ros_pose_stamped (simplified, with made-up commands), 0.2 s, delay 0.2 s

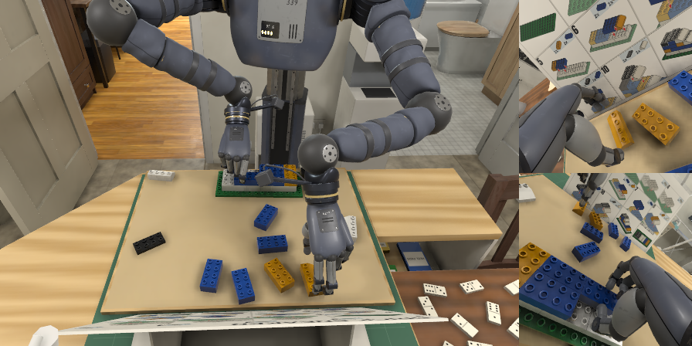R 403 -36 49, 13 5 -99, 98 16 14, 15, tips 18 25 108, 18 65 106, 6 45 62, -10 43 56, -22 42 50. L 640 161 60, 0 0 -100, -93 -37 0, 72, tips 15 -3 124, 24 -90 125, 7 -90 125, -10 -40 66, -21 -39 60. Base. Camera 1032 123 618, -75 -14 -65, -20 98 2
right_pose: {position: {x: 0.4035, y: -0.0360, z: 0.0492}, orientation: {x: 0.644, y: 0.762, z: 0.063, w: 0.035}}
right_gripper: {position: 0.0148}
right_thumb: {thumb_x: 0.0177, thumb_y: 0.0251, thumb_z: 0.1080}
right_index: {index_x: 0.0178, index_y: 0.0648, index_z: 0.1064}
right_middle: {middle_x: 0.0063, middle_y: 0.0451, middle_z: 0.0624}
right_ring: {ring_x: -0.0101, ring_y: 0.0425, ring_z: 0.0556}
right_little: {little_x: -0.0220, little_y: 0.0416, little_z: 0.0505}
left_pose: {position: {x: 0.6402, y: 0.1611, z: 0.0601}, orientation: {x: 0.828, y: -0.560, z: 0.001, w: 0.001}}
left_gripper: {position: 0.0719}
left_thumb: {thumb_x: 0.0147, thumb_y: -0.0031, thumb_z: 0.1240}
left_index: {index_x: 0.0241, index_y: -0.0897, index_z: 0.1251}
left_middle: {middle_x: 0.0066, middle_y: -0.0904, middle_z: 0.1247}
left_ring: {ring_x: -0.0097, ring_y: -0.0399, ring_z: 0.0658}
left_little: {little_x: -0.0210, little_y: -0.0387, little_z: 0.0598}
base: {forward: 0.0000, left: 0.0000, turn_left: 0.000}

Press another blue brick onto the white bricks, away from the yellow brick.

right_pose: {position: {x: 0.4040, y: -0.0371, z: 0.0509}, orientation: {x: 0.644, y: 0.761, z: 0.062, w: 0.035}}
right_gripper: {position: 0.0207}
right_thumb: {thumb_x: 0.0173, thumb_y: 0.0206, thumb_z: 0.1080}
right_index: {index_x: 0.0173, index_y: 0.0689, index_z: 0.1062}
right_middle: {middle_x: 0.0063, middle_y: 0.0448, middle_z: 0.0627}
right_ring: {ring_x: -0.0104, ring_y: 0.0424, ring_z: 0.0556}
right_little: {little_x: -0.0215, little_y: 0.0416, little_z: 0.0504}
left_pose: {position: {x: 0.6403, y: 0.1607, z: 0.0597}, orientation: {x: 0.828, y: -0.560, z: 0.000, w: 0.001}}
left_gripper: {position: 0.0717}
left_thumb: {thumb_x: 0.0148, thumb_y: -0.0030, thumb_z: 0.1240}
left_index: {index_x: 0.0240, index_y: -0.0906, index_z: 0.1251}
left_middle: {middle_x: 0.0066, middle_y: -0.0906, middle_z: 0.1247}
left_ring: {ring_x: -0.0098, ring_y: -0.0399, ring_z: 0.0657}
left_little: {little_x: -0.0211, little_y: -0.0392, little_z: 0.0595}
base: {forward: -0.0001, left: 0.0000, turn_left: 0.000}
